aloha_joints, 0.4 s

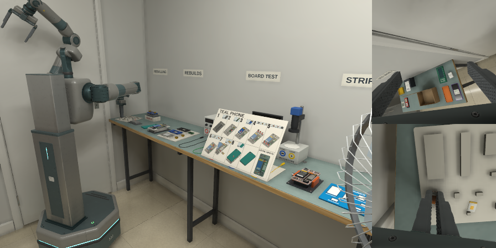R joints 90 1 -100 65 -86 82 -89, 682 64 845, 0 0 -100, -47 -88 0, 9. L joints 145 -8 -1 92 -147 -105 -118, -22 337 1539, -19 64 -75, 64 -49 -59, 128. Torso joints 641. Base. Camera -1104 -1292 1345, 90 34 -26, 36 -93 0
[2.531, -0.137, -0.017, 1.606, -2.563, -1.828, -2.065, 1.00, 1.578, 0.026, -1.740, 1.132, -1.493, 1.424, -1.548, 0.07, 0.641, 0.000, 0.000, 0.000]

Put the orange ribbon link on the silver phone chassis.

[2.531, -0.137, -0.017, 1.606, -2.563, -1.827, -2.065, 1.00, 1.602, 0.038, -1.729, 1.160, -1.485, 1.437, -1.528, 0.04, 0.641, 0.000, 0.000, 0.000]
